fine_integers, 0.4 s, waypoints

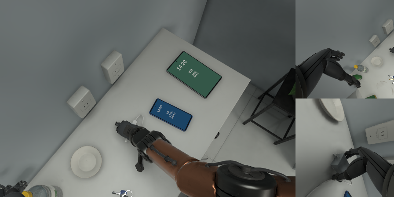R 603 -35 18, 4 -30 -95, 99 17 -1, 63, tips 12 2 105, 20 77 106, 6 77 105, -9 34 55. L 542 201 496, 0 0 -100, -100 0 0, 81, tips 13 10 103, 18 -89 104, 3 -89 105, -11 -90 102. Camera 441 96 865, 20 -30 -93, -81 -59 1
60254,-3506,1826,18655,22122,-3015,6250,1238,186,10484,2011,7689,10575,571,7704,10542,-853,3396,5521,54235,20078,49589,22205,-22218,8,8060,1260,1028,10332,1776,-8899,10427,336,-8948,10526,-1057,-9013,10209

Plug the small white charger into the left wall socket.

60275,-3795,1922,20850,25089,1445,6280,1226,183,10430,1993,7732,10532,565,7696,10490,-856,3405,5503,54253,20020,49591,22215,-22214,6,8060,1260,1028,10332,1776,-8899,10427,336,-8948,10526,-1057,-9013,10209
